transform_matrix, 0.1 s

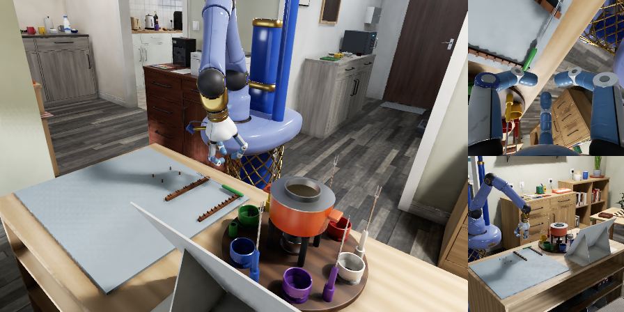R 382 229 122, -28 3 -96, -96 2 28, 28, tips 0 -22 132, 19 11 132, -19 11 132. Base. Camera 1036 734 531, -73 -53 -44, -61 79 6
matrix: -0.027 -0.958 -0.284 0.382 -0.999 0.018 0.032 0.229 -0.026 0.285 -0.958 0.122; gripper: 0.028; thumb: 0.000 -0.022 0.132; index: 0.019 0.011 0.132; middle: -0.019 0.011 0.132
base: 0.000 0.000 0.000

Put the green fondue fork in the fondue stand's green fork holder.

matrix: -0.035 -0.959 -0.280 0.386 -0.999 0.023 0.046 0.232 -0.037 0.281 -0.959 0.074; thumb: 0.000 -0.021 0.132
